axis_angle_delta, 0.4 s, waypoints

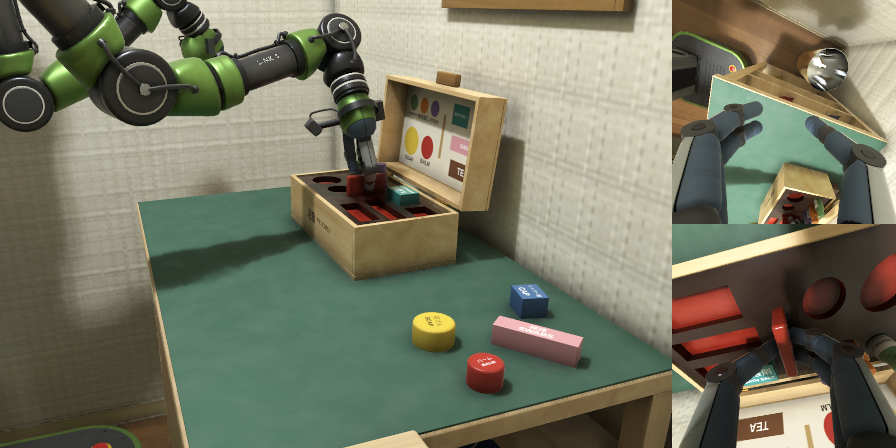R 658 -135 105, 19 4 -98, 9 99 5, 6, tips 0 -10 144, 12 12 146, -12 14 146. L 458 282 192, 0 -1 -100, 96 29 0, 45, tips 0 32 145, 12 -31 146, -12 -31 146. Base. Camera 263 -1071 397, 32 88 -34, 94 -34 0

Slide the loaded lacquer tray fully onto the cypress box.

right position: 0.4 -4.7 0.0; rotation: -0.03 -0.11 -0.99 3.3; gripper: 0.0; thumb: 0.0 2.6 -1.5; index: 0.0 -2.3 -1.2; middle: 0.0 -2.9 -1.5
left position: 0.0 0.0 0.0; gripper: 4.5; thumb: 0.0 0.0 0.0; index: 0.0 0.0 0.0; middle: 0.0 0.0 0.0
